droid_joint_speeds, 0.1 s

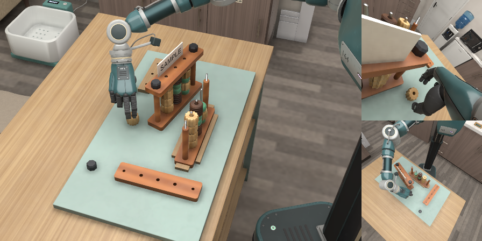R joints 74 40 -94 49 129 -67 -91, 623 -239 85, 0 0 -100, 9 100 0, 56, tips 15 11 125, 23 83 125, 6 83 125, -10 40 66, -21 39 60. Torso joints 760. Base. Camera 671 771 1064, -13 -68 -72, -98 20 0

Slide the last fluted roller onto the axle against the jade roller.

[-0.17, -0.13, 0.07, -0.25, 0.00, 0.01, -0.17, 0.50, 0.000, 0.000, 0.000, 0.000, -0.013, 0.000, 0.000, -0.013, 0.000, 0.000, 0.000, 0.000, 0.000, 0.000, 0.000, 0.001, 0.000, 0.000, 0.00]
